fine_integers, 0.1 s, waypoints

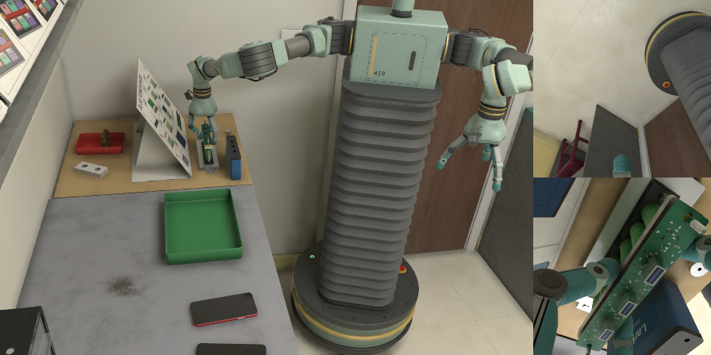R 208 -602 80, -2 0 -100, -35 94 1, 59, tips 0 -10 146, 44 26 147, -43 26 146. L 534 198 258, 0 0 -100, 0 -100 0, 142, tips 0 82 147, 71 -41 147, -71 -41 147. Base. Camera 1713 -145 929, -83 -13 -54, -18 98 3
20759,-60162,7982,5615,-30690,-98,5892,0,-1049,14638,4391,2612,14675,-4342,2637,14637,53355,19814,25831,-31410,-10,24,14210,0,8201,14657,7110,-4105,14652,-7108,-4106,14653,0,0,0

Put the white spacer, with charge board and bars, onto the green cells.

20759,-60162,7182,5643,-30733,-43,4432,0,-302,14294,4161,2102,14658,-4097,2120,14625,53347,19828,25818,-31418,-6,0,14210,0,8202,14656,7110,-4105,14652,-7109,-4107,14652,3,5,-5
